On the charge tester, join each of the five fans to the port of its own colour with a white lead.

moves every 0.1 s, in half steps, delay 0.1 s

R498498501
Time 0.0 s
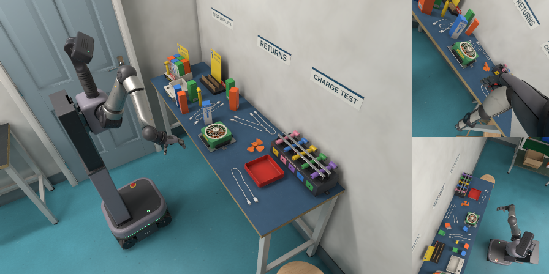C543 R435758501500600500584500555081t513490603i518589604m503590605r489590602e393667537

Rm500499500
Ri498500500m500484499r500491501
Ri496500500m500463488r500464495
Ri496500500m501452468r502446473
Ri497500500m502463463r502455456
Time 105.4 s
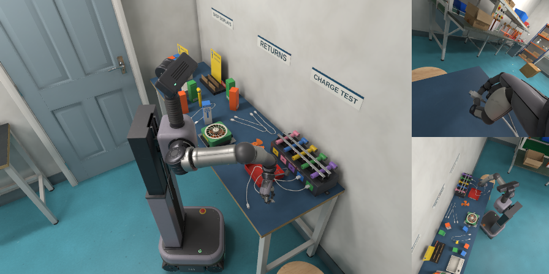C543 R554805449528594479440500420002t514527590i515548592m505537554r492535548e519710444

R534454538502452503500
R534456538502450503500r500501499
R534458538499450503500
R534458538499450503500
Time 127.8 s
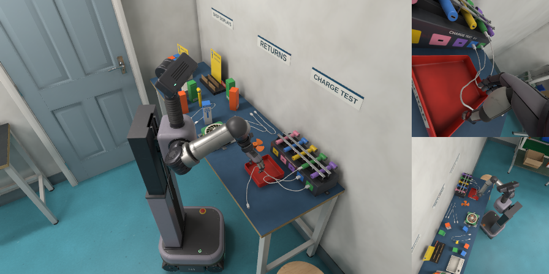C543 R541798499500600500571500430059t513504605i517576606m503575605r490576602e513697468

R499522498
R499544498e516540504
R497562499e523560500
R497566499e523564500
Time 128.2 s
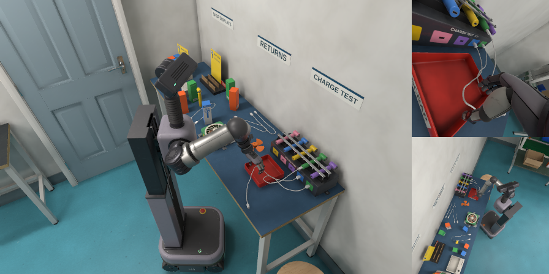C543 R541801499500600500571500430059t513504605i517576606m503575605r490576602e514699468

R489554493
R477536488
R465518484
R456506480
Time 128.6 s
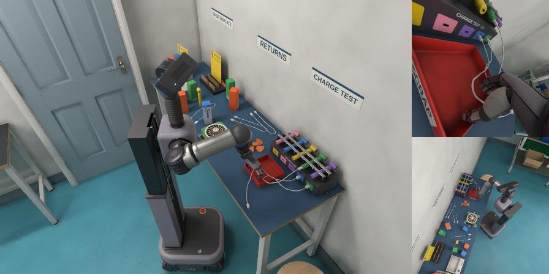C543 R540810498500600500571500430059t513504605i517576606m503575605r490576602e517707468

R452502477
R454500476
R468492484t498499500
R484480493
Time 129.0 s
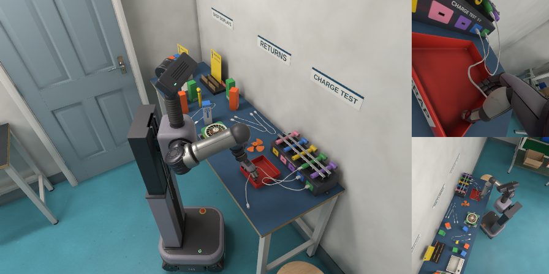C543 R533810494500600500571500430059t514504605i517576606m503575605r490576602e517706467

R496454500
R501432502
R500422500
R498426501t501507500i500497500m500498500
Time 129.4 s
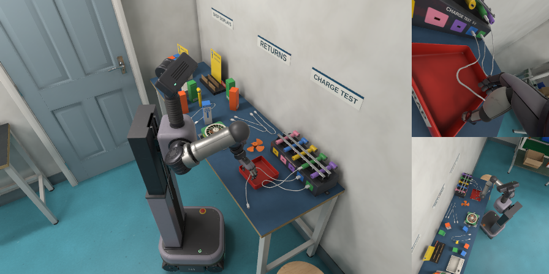C543 R532803494500600500571500430060t512503605i517576606m503575605r490576602e516701465

R498450501t501499500i500501500m500500501
R498472501t501506500i500497500m500498500
Rt500497500i500501500m500501500
hold
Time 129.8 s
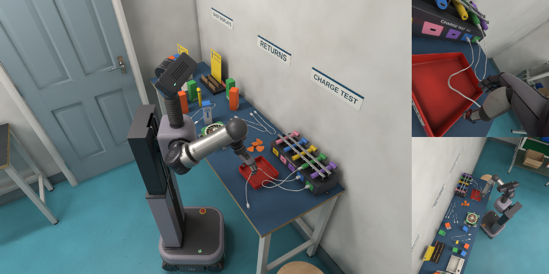C543 R532795494500600500571500430056t513506605i517574606m503574606r490576602e513695462

hold
hold
Ri500501500
Rt500497500i499504500m500489497r500494499
Rt500492500i497509500m500471485r500474491
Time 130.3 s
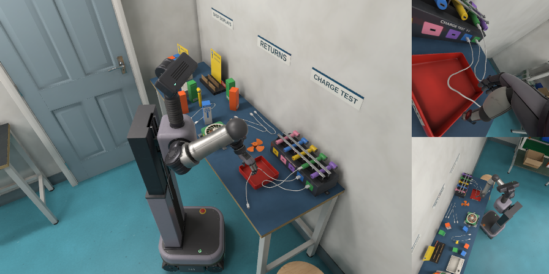C543 R532795494500600500571500430060t513503605i517575606m503575605r490576602e513694462

Rt500488499i496512499m501465469r501459472
Rt500489498i496509498m502473461r502465458
hold
hold
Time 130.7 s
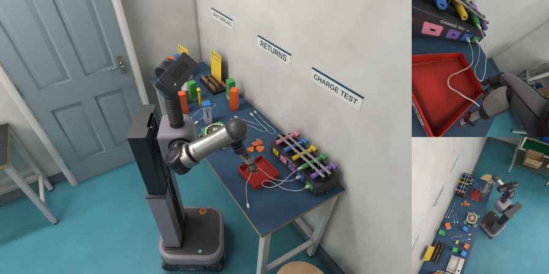C543 R532795494500600500571500430058t512492604i514587605m504540577r491537577e513694462

Rr501499494
Rr500501496
Rr500501497
hold
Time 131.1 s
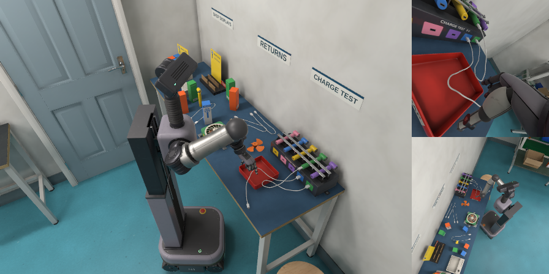C543 R532795494500600500571500430060t512489603i513588604m505537563r492533558e513694462

R503496498t500507501i500496501
R521488488504498495500t501512499i500490498
R544476472510498489500t500515493i500488494
R570462454516496484500t500514487i500489490
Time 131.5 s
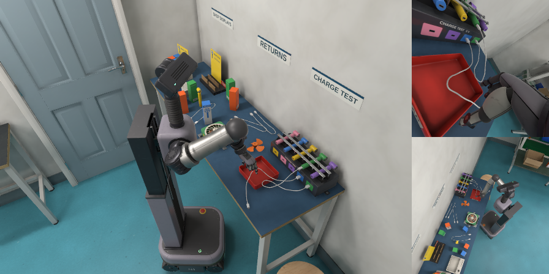C543 R533794493501600501571500430048t513498604i512580605m505537563r492534556e513694461

R588452441520496479500t500510488i501491487
R585452443520496479500t501510492i501490491
R570460454516496484500t501510497i501490496
R544474472510498489500t500506499i500498498
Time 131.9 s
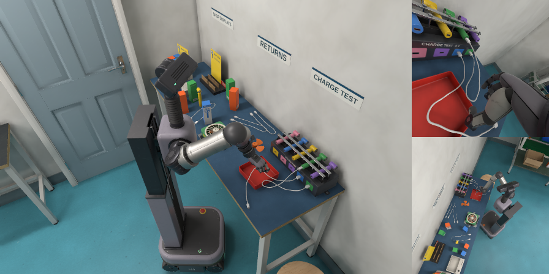C543 R546788485511599512573500431027t513512591i513567592m505537563r492534556e511689450

Rt500512497i501489496m500500498r500500498
R510494497t500501500i500496500m500500499r500500499
hold
Rt500498501m500500501r500500501
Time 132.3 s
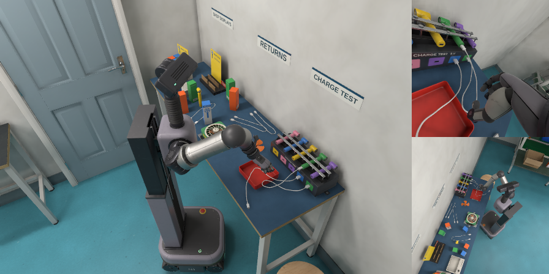C543 R551785482514598515573500432014t514520590i514558590m505537562r492534555e509688445

Rt501508498i502490497m500500499r500500499
Rt500501500i500501500m500500501r500500501
Ri500502500
Ri499506502m500500501 B500501505
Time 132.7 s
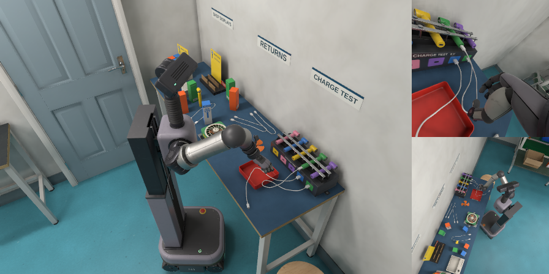C543 R551785482514598515573500432011t514522590i515556590m505537562r492534555e509688445

B500502513
B500504523
B501505533
B501507542
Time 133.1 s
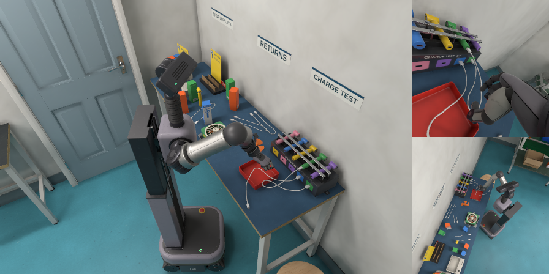C543 R551785488514598515576500435016t514520590i514560592m505537562r492534556e511688448

B501508551
B501509558
B501510565
B501511571
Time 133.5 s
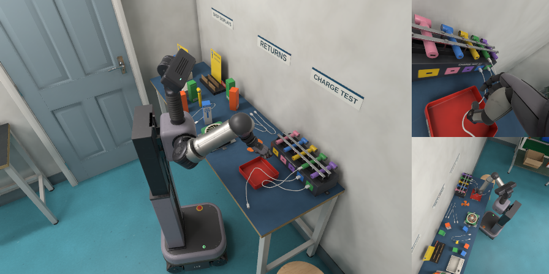C543 R551785509511598517585500447016t514519590i514560592m505537562r492534556e517688462

B501512577
B501512581
B501513584
B500513586
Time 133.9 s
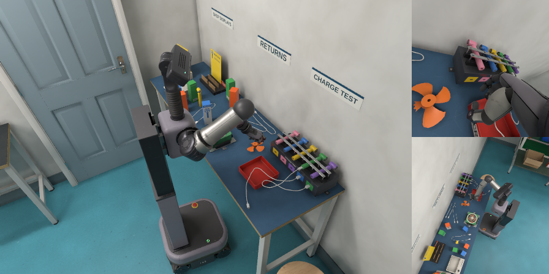C543 R546785539507598519594500467016t514519590i514560592m505537562r492534556e522688485

B500513586
B501513586
B501513584
B501513581
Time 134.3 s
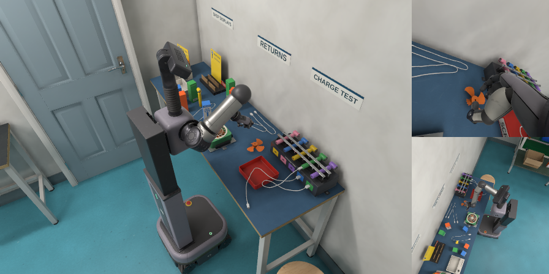C543 R531785570502598520600500491016t514519590i514560592m505537562r492534556e522688511

B501512577
B501511572
B501510567
B501509560
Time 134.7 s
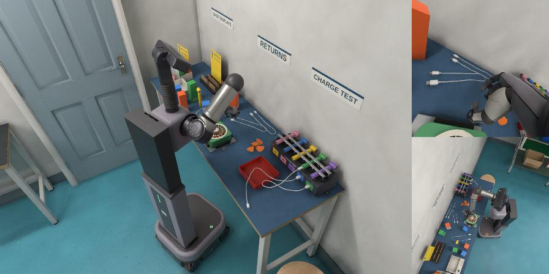C543 R513785593498598520599500513016t514519590i514560592m505537562r492534556e516688535

B501508552
B501507543
B501505534
B500504524
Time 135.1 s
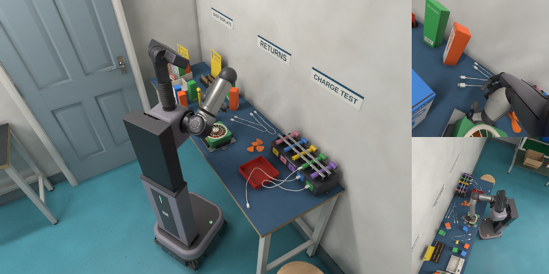C543 R498785607495598520596500527016t514519590i514560592m505537562r492534556e509688550

B500502515
hold
hold
hold
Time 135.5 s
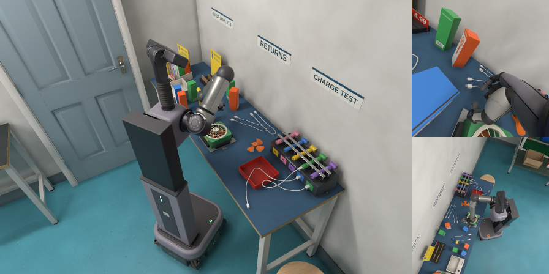C543 R494785610494598520595500530016t514519590i514560592m505537562r492534556e507688555

hold
hold
R525500506503498501500
R555502514505496501500
R592506523508496502500
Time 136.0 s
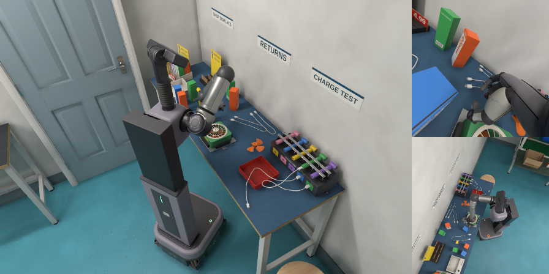C543 R495785610494598520595500531016t514519590i514560592m505537562r492534556e507688555

R617508529509494504500
R634510535511492503500
R640510536512492505500
R641516535512492505500
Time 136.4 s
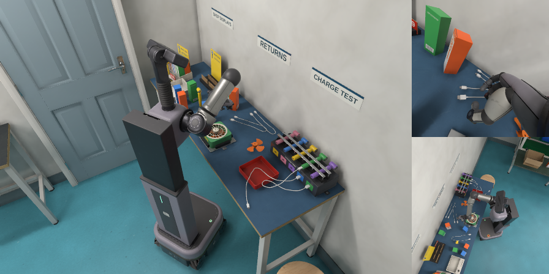C543 R511787614491597524594500533016t514519590i514560592m505537562r492534556e515690549

R641524535511492503500
R636538534511490503500
R629556533508490502500
R613578531508488502500
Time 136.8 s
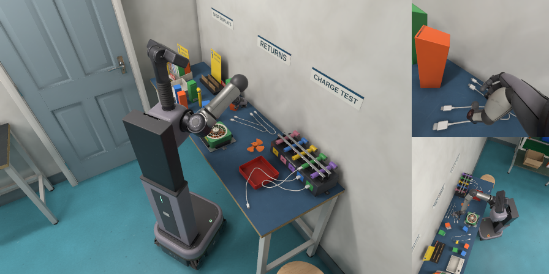C543 R533790620488595529593500538016t514519590i514560592m505537562r492534556e523696545

R597592527505490501500
R572590520504490500500
R553574515503492501500
R528548509
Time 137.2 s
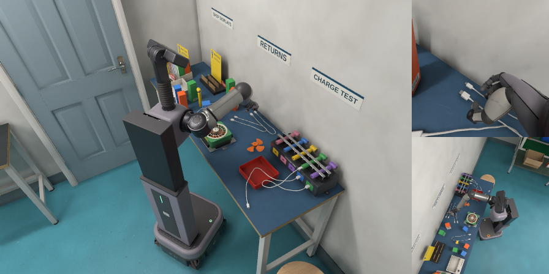C543 R550803625484594531590500543016t514519590i514560592m505537562r492534556e527710548

hold
hold
hold
hold
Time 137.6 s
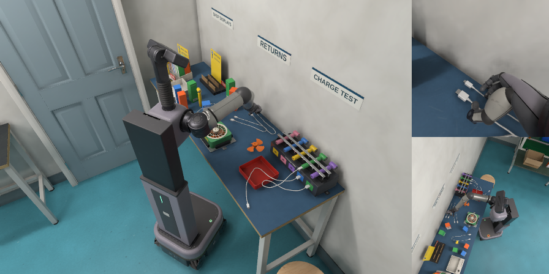C543 R554810626483593532589500545016t514519590i514560592m505537562r492534556e527716549

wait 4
R498496501
hold
hold
R497498502
hold
hold
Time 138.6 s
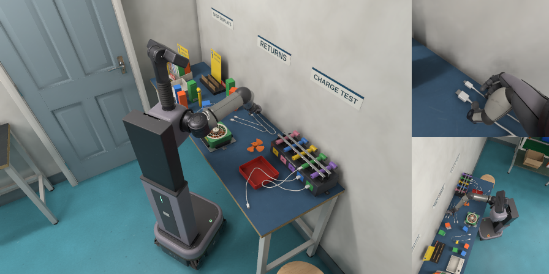C543 R554809626483593532589500545016t514519590i514560592m505537562r492534556e527716549

R497498499
R494504506
R487516517500504500500
R480530526
R477538525500506500500
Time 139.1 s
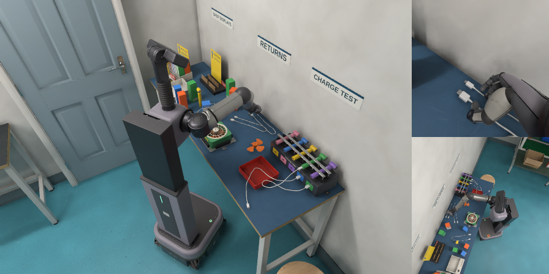C543 R554810627483593532589500545016t514519590i514560592m505537562r492534556e527717550

R478538518e493540511
R481532507e499534503
R484524500e500522500
Re502514499
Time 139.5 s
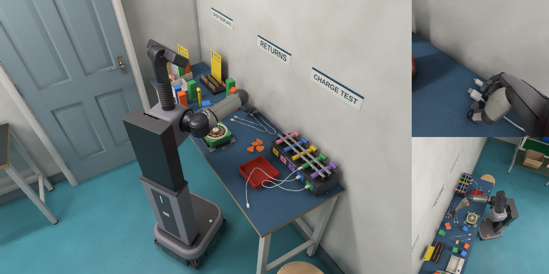C543 R550816630484593532590501543016t514519590i514560592m505537562r492534556e525723553

hold
hold
hold
hold
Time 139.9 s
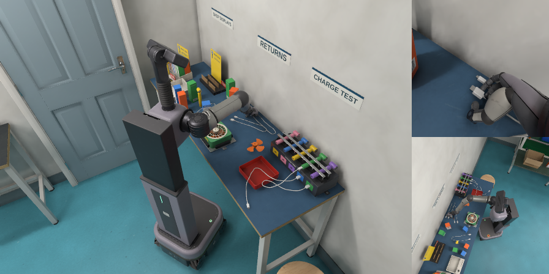C543 R549818630484593532590500543016t514519590i514560591m505537562r492534556e525725553

R496498498t501505500i500495500
hold
hold
Ri500495500
R498496501i501495500
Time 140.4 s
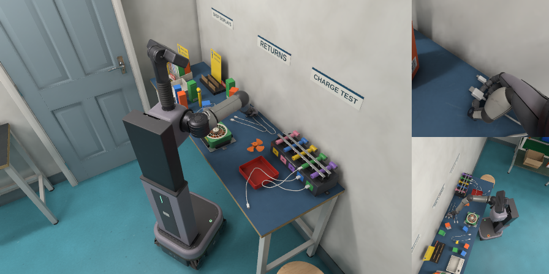C543 R549818630484593532590500543010t515524590i514556591m505537562r492534556e525725553

Rt500501500
Rt500502500i501495500
Rt500503500i500495500
Rt500500499i500499499r500500499
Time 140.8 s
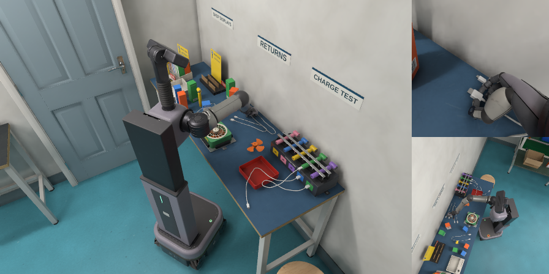C543 R549818630484593532590501543007t515525591i515551592m505537562r492534556e525725553

Rt500503498i500497498m500500497r500500497
hold
Rt501504498i501496498
Rm500500497r500500498
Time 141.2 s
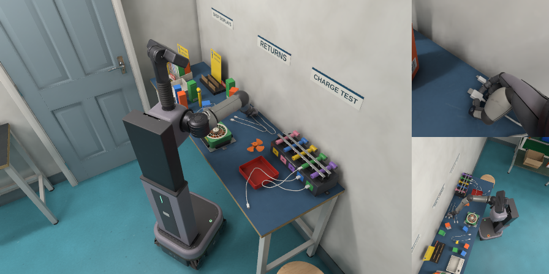C543 R549818630484593532590501543006t515525590i515550591m505537560r492534553e525724553

Rr500500498
R499486498t500506498i501493497m500500497r500500498
R499462498t501510496i502490495m500500497r500500498
R500432496502504499500t501511496i502489495r500500498
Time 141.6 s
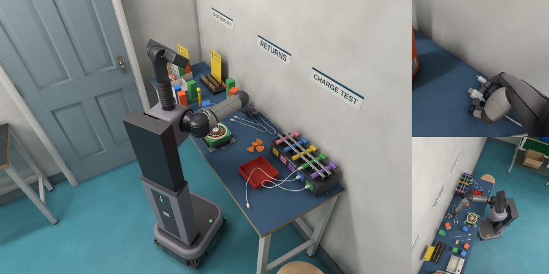C543 R549818630484593532590501543005t515526590i515550591m505537557r492534551e525724553

R498406492502510499500i502489494m500500498r500500498
R502386487502518499500m500500498r500501498
R503372482502524499500t501511495
R505362476503530501500m500501498r500501498
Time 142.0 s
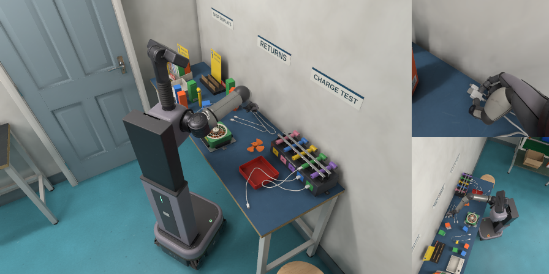C543 R550805629486593534592500539005t515526590i516550592m505537555r492534549e526714551

R504358475503534501500
R505356474504534502500
R504356475504532502500
R504356475504526502500
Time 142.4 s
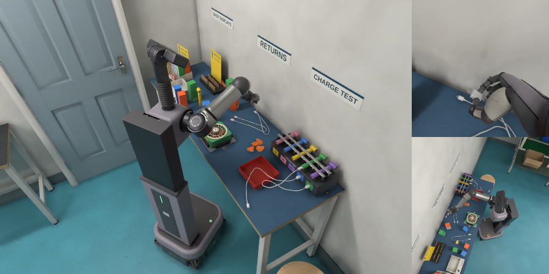C543 R551784626492592538597499523005t515526590i516550592m505538553r492535547e524697545

R502356476503520501500
R503356477504512500500
R502356480504504500500
R502356480505496501500
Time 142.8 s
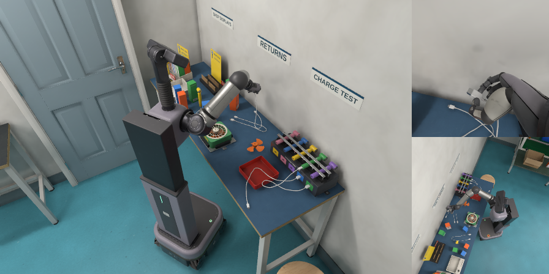C543 R552761622496591541599500510005t515526590i516550592m505538553r492535547e521685536

R501356481505490501500
R501356481505484501500
R502356483507480500500
R502356483507478500500
